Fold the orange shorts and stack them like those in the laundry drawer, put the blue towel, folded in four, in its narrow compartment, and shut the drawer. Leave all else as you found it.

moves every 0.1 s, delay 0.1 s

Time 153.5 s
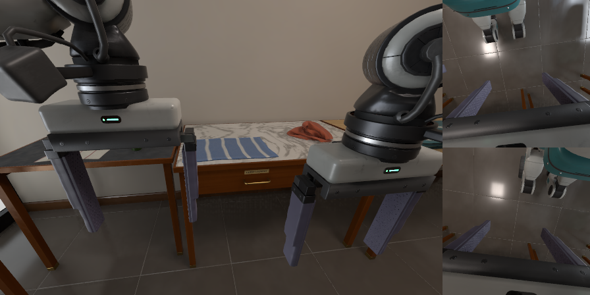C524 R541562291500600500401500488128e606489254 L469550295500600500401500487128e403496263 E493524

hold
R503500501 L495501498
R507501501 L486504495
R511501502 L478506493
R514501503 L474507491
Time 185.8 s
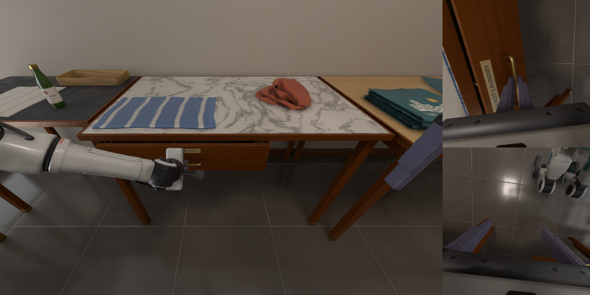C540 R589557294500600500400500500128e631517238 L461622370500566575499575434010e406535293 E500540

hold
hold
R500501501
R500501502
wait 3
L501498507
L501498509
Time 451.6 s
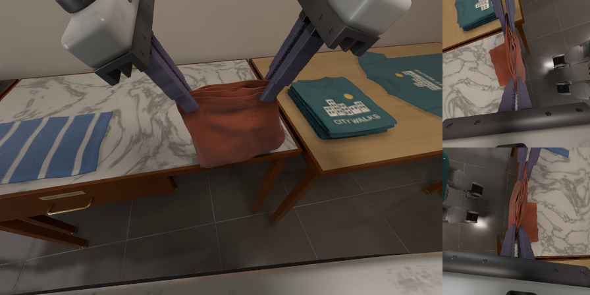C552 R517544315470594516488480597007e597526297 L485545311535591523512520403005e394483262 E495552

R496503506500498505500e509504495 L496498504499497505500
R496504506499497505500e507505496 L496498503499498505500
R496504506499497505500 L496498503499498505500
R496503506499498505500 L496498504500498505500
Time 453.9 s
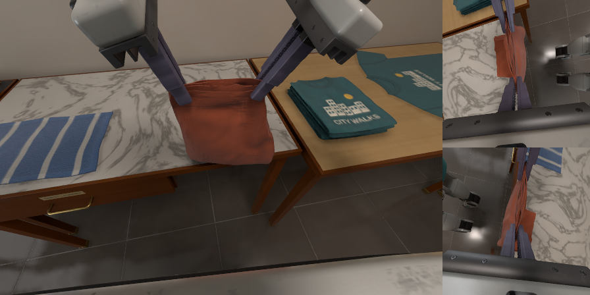C552 R514547320457589513484479596007e602530294 L481544314521595524516521404005e400479263 E495552

R497514505499502497500 L497516507499502498500
R498513505499502497500 L497516507499502497500
R498512505499502497500 L497515507500502497500
R498513505499502497500 L497515507500502498500
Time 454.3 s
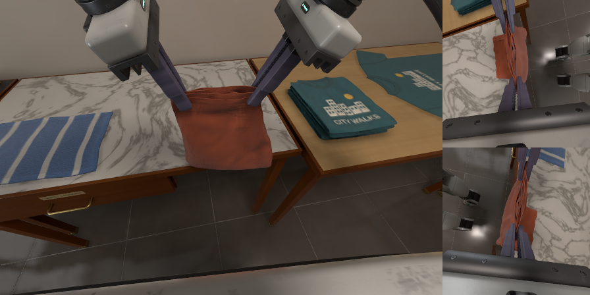C552 R513552322461591512485481597007e600531296 L480550317525594522515519403005e398483266 E495552

R498512509499502498500 L497514511499501498500
R498511513 L497512515499501498500
R497511515499501499500 L497512517
R497511516499502499500 L497512517500501499500
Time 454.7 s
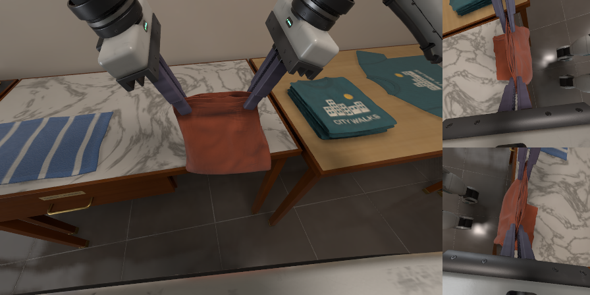C552 R512557326464592512487482598007e598533297 L479557322528594521513518402005e396488269 E495552

R497511516500502499500 L496512516500502499500e502507507
R497511516500501499500 L496512517
R497512517499501499500 L497513519499501499500
R498514519 L497515520
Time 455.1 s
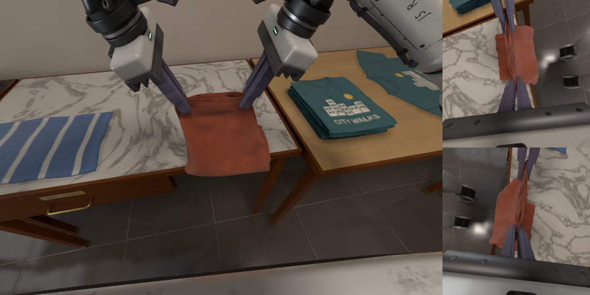C552 R511562333466593512489483598007e595535299 L478562329530593520511518402005e397491272 E495552

R498515520 L498515521499501500500
R498515520500501500500 L498514521
R498515520499501500500 L498515520
R498514519 L497514519500500500500
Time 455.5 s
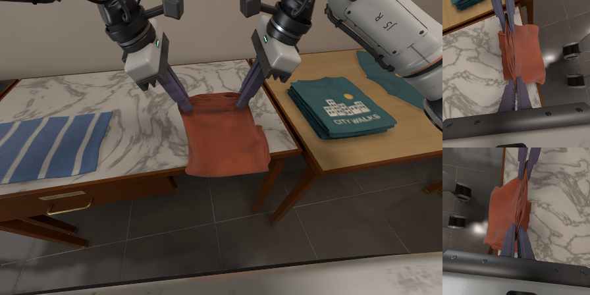C552 R510568342466593511490484598007e592537300 L477568338530594518510516402005e399497278 E495552

R499508511 L498509512
R500502503
hold
R500499500500501500500
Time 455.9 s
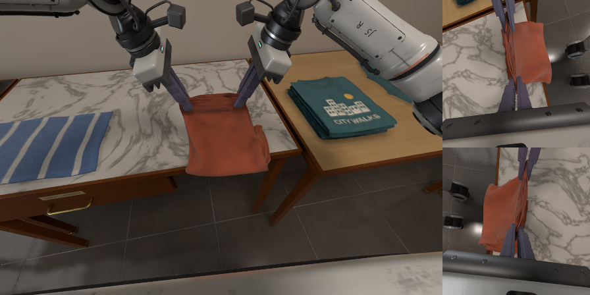C552 R509572347466594511490485598007e589538301 L476572344530594518510516402005e401500280 E495552

R500500500
hold
L500499500499501500500
hold
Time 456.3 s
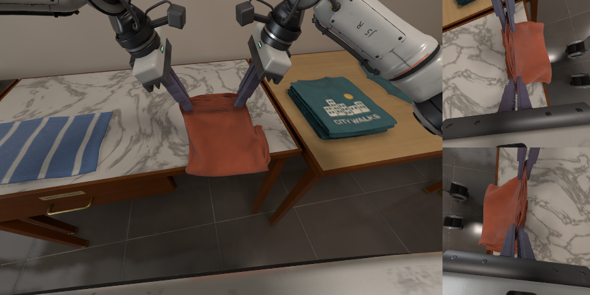C552 R509572347466593511491485598007e590538301 L476572344530593518510516402005e401500280 E495552

hold
hold
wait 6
R499508508 L499508508
R499516516 L499516516
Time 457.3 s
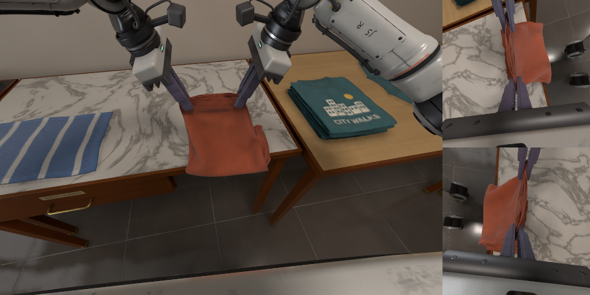C552 R509572347466593511491485598007e590538301 L476572344531594517509515402005e401500281 E495552

R498520520499500500500 L498521520499500499500
R499519519 L498519520499500499500
R498519518 L498518519
R499519519499500500500 L499518518499501500500
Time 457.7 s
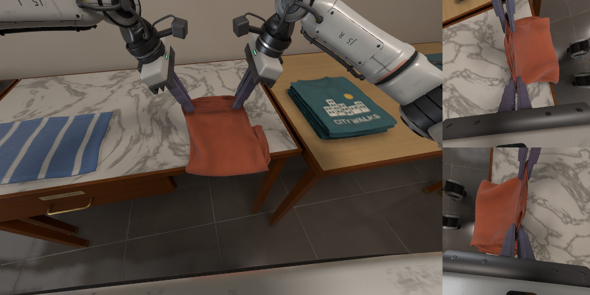C552 R508580354466594510490486599007e586541302 L475580351531594516509514401005e404506285 E495552

R499519517 L499519517
R499519514 L498520515
R499520513 L498520513
R499520514 L498519513500499500500
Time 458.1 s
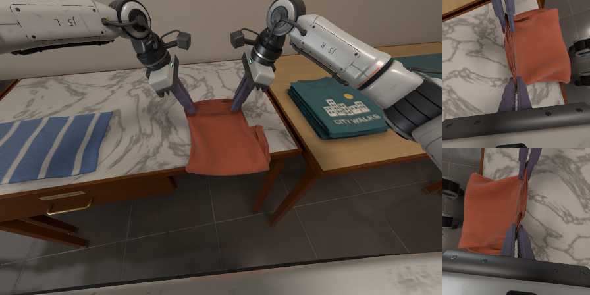C552 R508588361466594509490487599007e582543303 L475588359532594515508513401005e409513290 E495552

R499519513499501499500 L499519514499500500500
R499519513 L499519513499500500500e513512507
R499518510499500500500 L499518510
R499516507 L499516507
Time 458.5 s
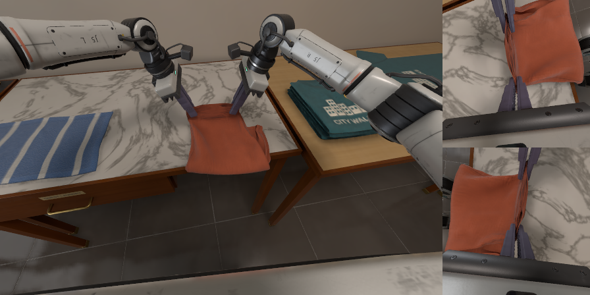C552 R507597367467594508491488599007e577546304 L474597364532594514508511401005e414519293 E495552

R499514506 L499515506499500500500
R499514506 L499515506
R499515506499500500500 L499515506
R499515506 L499514506
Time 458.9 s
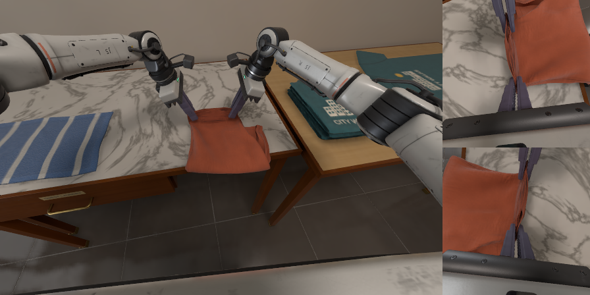C552 R507604370467594508490488599007e573548305 L474604367532594513509510401005e417524295 E495552

R500509504 L499508504
hold
hold
hold
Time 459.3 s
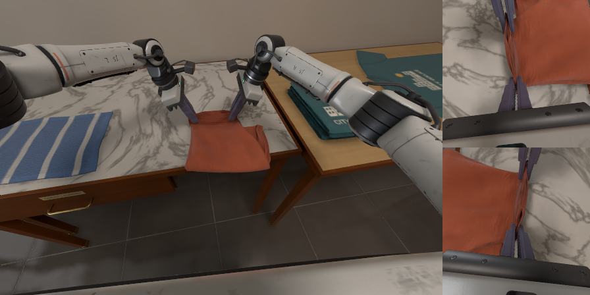C552 R507608372466594507490489599007e571549305 L474608369532594513509510401005e419527295 E495552

R500500500 L500500500499500500500
L500500500
hold
R500501500500500500505 L500501500500500500510
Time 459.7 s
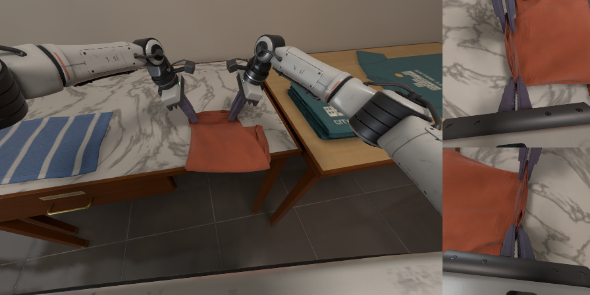C552 R507608372467594507490489599007e571549305 L474608369532594512509510401005e419528295 E495552

L500502500500500500503
R500502501499501500507 L499503501500500500508
R500503502 L499503501
R499503502500500500506 L500503501500500500504
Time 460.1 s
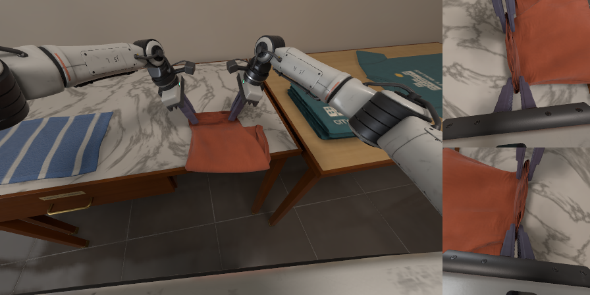C552 R507608372467594507491490599014e571549305 L473608369531594512509510401015e419528295 E495552

R499502503 L500503503
R500502504501500500506 L500502505501499500509
R500502506 L500502506
R499502506501500500500 L499501506501500500500
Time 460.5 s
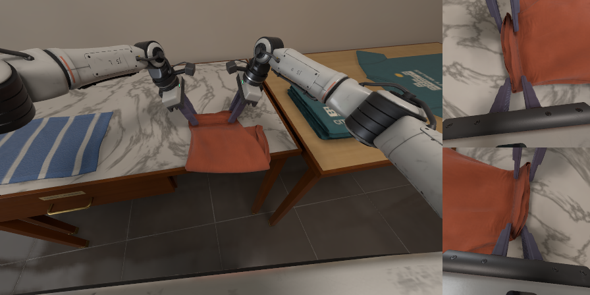C552 R507610374467594507491489599026e569549305 L473610370531594513509511401025e420529296 E495552

R498501508502500500500 L499501508502500500500
R499502510504500500500 L499502510504500500500
R500502511504500500500 L499503512504500501500
R499503511503500500500 L499502512503500501500
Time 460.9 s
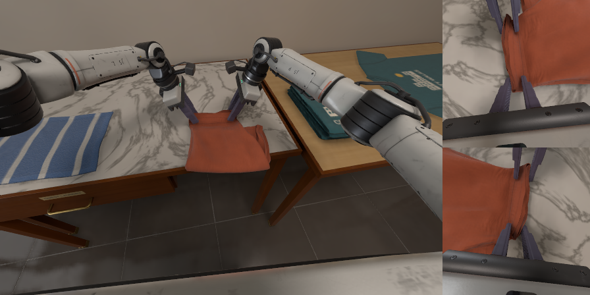C552 R506610377466594510491486599026e567549305 L473610374531594516509514401025e422531296 E495552

R498501513504500501500 L499501512504500500500
R498501514505500501500 L498501513505500500500
R499500514505500500500 L498501514505500500500
R499499513505500500500 L499499514505500501500
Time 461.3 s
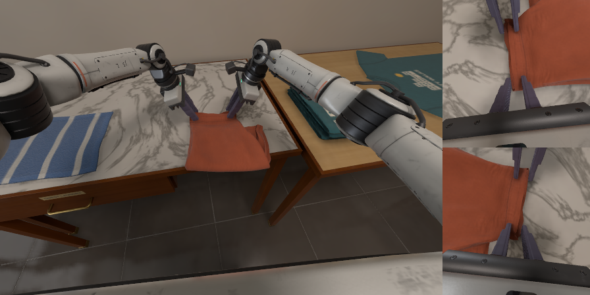C552 R506611382466593516491480598026e564549306 L472611379531593521509519402025e424533297 E495552

R501492510504500501500 L497492509504500501500
R504484505503500501500 L495484504503499500500
R506479503503500500500 L494480501502499500500
R506479502502499500500 L494479499502499500500
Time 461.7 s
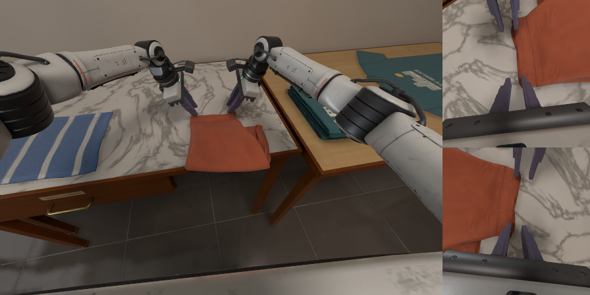C552 R506608387465591521491475596026e565547306 L471608383530591527510525404025e424531296 E495552

R506479494502499500500 L495479492503499500500
R507478485503499500500 L495478484503500501500
R508477481504499501500 L497476478503500501500
R508478481503500501500 L497477478503499500500e476471486
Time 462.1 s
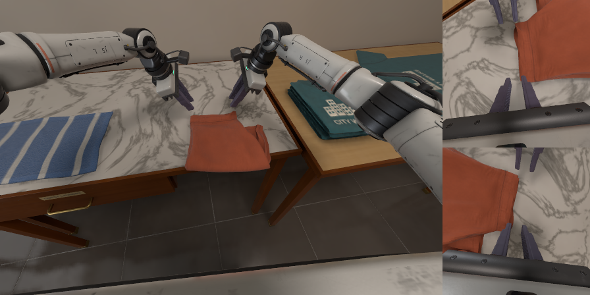C552 R509598384465590524490470595026e574545305 L469598380529590531510529405025e415522294 E495552

R508478481503500500500 L496478479503499500500
R507477481503499500500 L496477479503500500500
R507477481503499501500 L497477479503500500500
R507479482502499501500 L497479480502500500500
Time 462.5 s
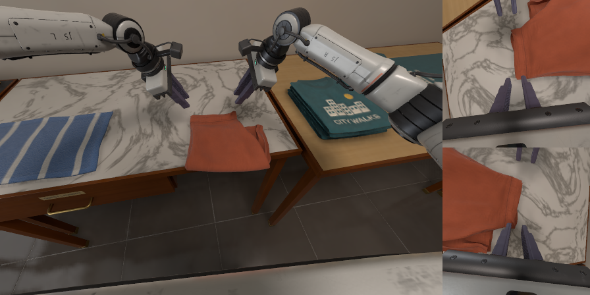C552 R513588376465589529490465593026e586544302 L467588371529589537511535407025e405510287 E495552

R504487489 L498487487501500500500
R501496497500500500500
hold
hold
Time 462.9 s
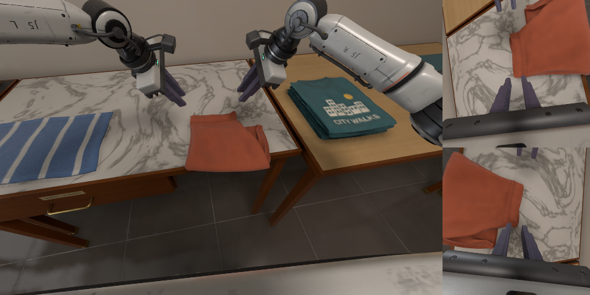C552 R514582371464588531489463592026e591542300 L466582365528588539512537408025e400505283 E495552

hold
hold
B497500503
B488500511
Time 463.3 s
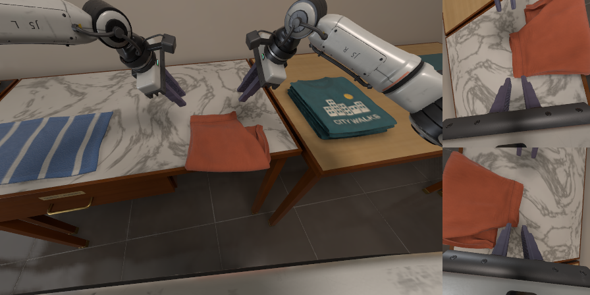C552 R514582371464588531489463592026e591542299 L466582365529588539512537408025e400505283 E495552

B474500522
R499498498 L499498498 B460499533
B450498542
R499499499 L499499499 B443497549
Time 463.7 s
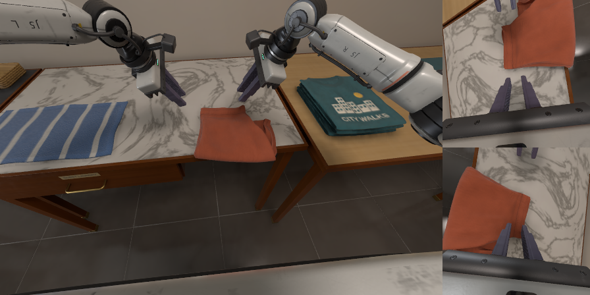C553 R514583371464588531489463592026e592542301 L466582365529588538511537408025e401505287 E495552

B439497552
B438497552
B442497549
B449498544
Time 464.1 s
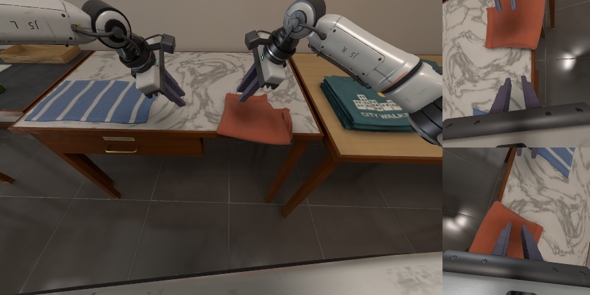C552 R514582371464588531489463592026e592542301 L466582365529588539511537408025e401506288 E495552

B458499536
B470499526
R501500501 B483499515
R502501501 L502501502
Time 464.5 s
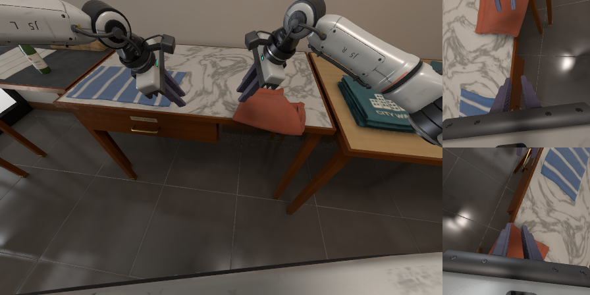C552 R514582371464588532489463592026e592542301 L466582365529587539512537408025e401506285 E495552

hold
hold
R500500500
hold
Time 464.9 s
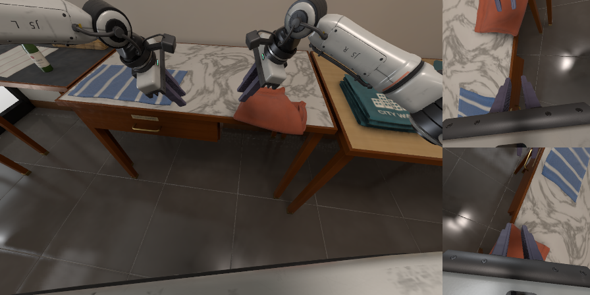C552 R514582371464588531489463592026e591542299 L466582365529588539512537408025e400506283 E495552

hold
hold
R508504497503502500504 L487509503503501502500
R516508494505503500509 L475519506506501504503
R520510492506504500500 L470523507507501505500
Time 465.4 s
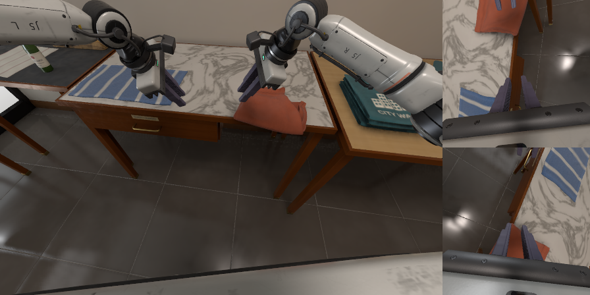C552 R516583370464587533490461592026e593543298 L464584366528587540510539408025e400506283 E495552

R520510493506504500512 L471522507508502506504
R519510493506504500500 L470522507508502506500e485513494
R519510492506503500504 L470522507507501505503e484517494
R519510492506503500500 L470522507507501505500e483520493
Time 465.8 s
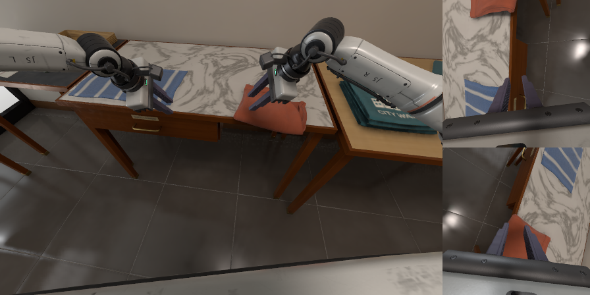C552 R524587367467584543496453588038e604546291 L451593369522584549505550413029e393510280 E495552

R520510493506504500504 L471522507507502505500e485521494
R519510493506504500500 L470522507507502505500e486519493
R519510493506504500505 L470522507508501506503e486522492
R519510493506504500500 L470521507508501506500
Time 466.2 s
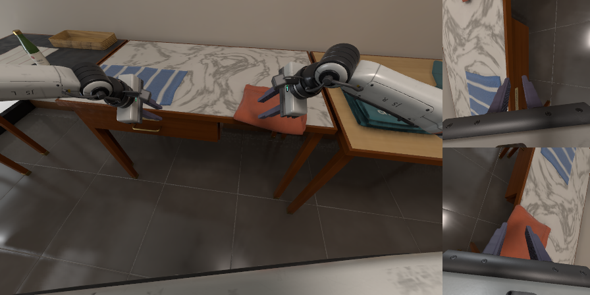C552 R533592364469579553500445583046e613548283 L439603372517580557498558419030e387519277 E495552

R520510492506504499504 L471521507507502505500
R520509492506503499500 L470521508507502505500
R520509493506503500503 L471522507507501505500
R519510493506504500500 L476523508506500503500
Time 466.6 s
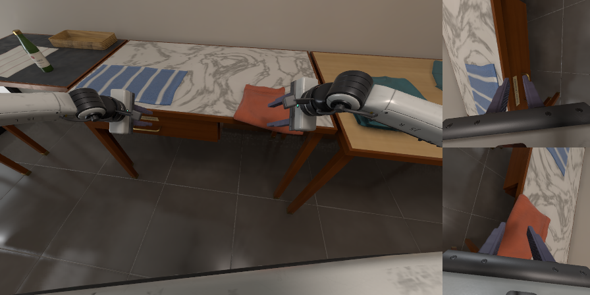C552 R541596361473574562504437577055e620549274 L425613375512575566491567426033e382527274 E495552

R519510492506504500504 L481524509505500501500
R520510492506504500500 L484525509504500500500
R520509492507504500505 L484524508504500499500
R520509492507504500500 L484524509504500499500
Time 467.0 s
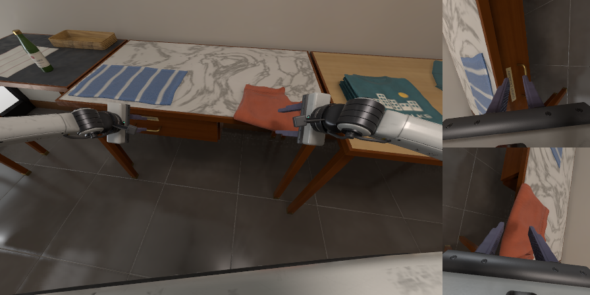C552 R550600357477568570509430571062e625549265 L416623379511570571489572431033e381537273 E495552

R519509493506504500504 L484524509503500500500
R516508494505503500500 L487521507503500500500
R512507494504502500500 L489517506
R511506495503502500500e503509485 L490515505502500500500
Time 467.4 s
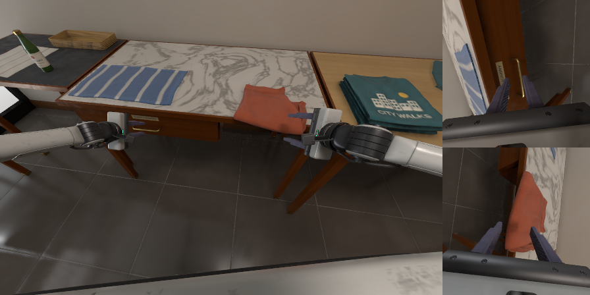C552 R558604354481560577512423563071e629548256 L410633382512566574490575435033e383546273 E495552

R509504497502502500500e501512487 L494510504
Re500507494 L497504501501499500500
R501499500
hold
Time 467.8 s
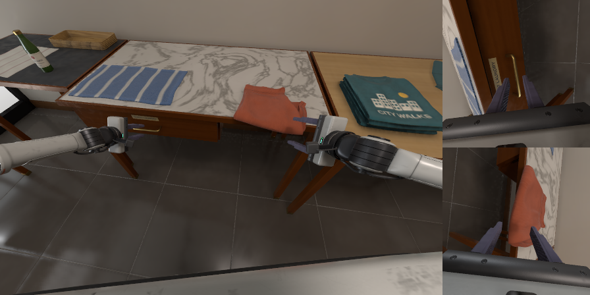C552 R561605353483558580514421560071e630551252 L407638384512564576490577436033e385551273 E495552

hold
L500500500
L500501502
L501506507
L502511511
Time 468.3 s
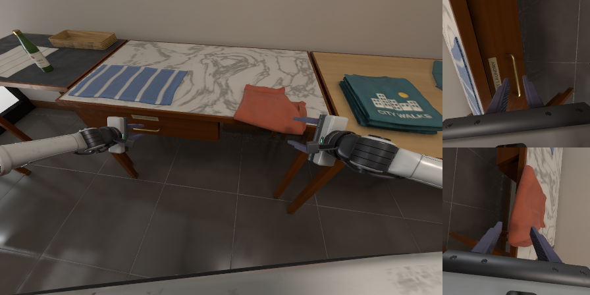C552 R561605352483558580514421560071e630551252 L407638384511564576490577436033e385551273 E495552

L503515514
L502515516
L502513515500500499500
L502509512
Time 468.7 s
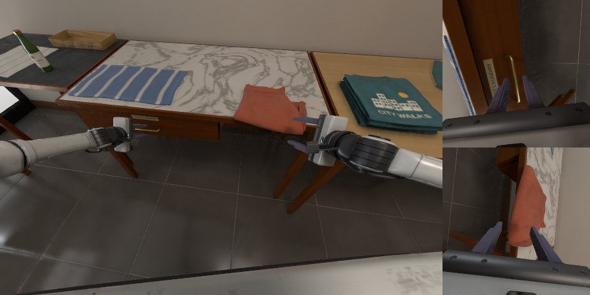C552 R561605352483558580514421560071e630551252 L408644390511564576490577436033e394554280 E495552

L501504507500500500500
hold
L499500500
L500500499500500500467
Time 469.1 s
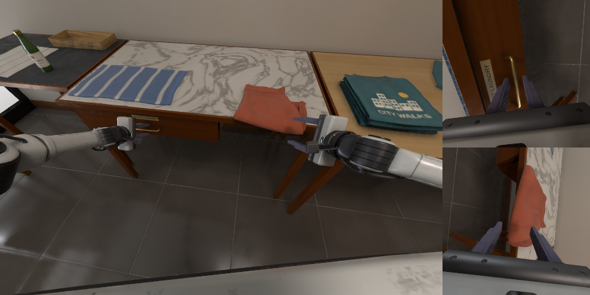C552 R561605352483558580514421560071e630551252 L409646393512564576491577437033e400555284 E495552

hold
hold
hold
hold
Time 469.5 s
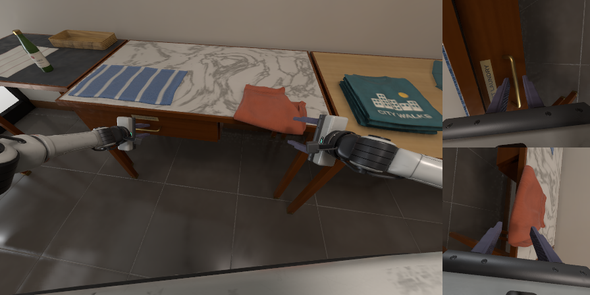C552 R561605352483558580514421560071e630551252 L409646393512564576491577437033e400555284 E495552

hold
hold
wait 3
L499502498
L499502492
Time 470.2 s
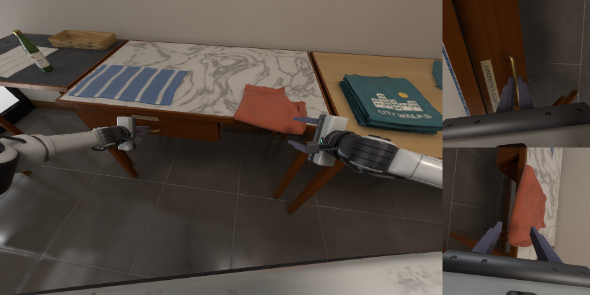C552 R561605352483558580514421560071e630551252 L409646393512564576490577437010e400555284 E495552

L498502486
L497502480
L497502475
L496502473
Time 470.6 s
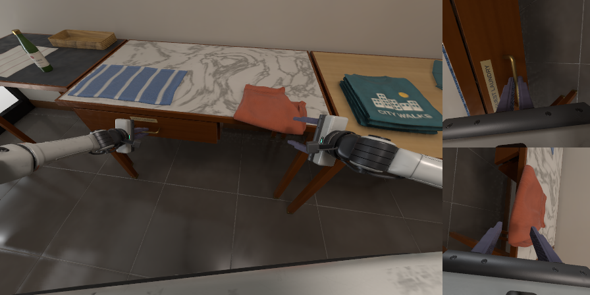C552 R561605352483558580514421560071e630551252 L408645389512563576490577437010e394557279 E495552

L496502472
L496502471
L496502469
L496502468
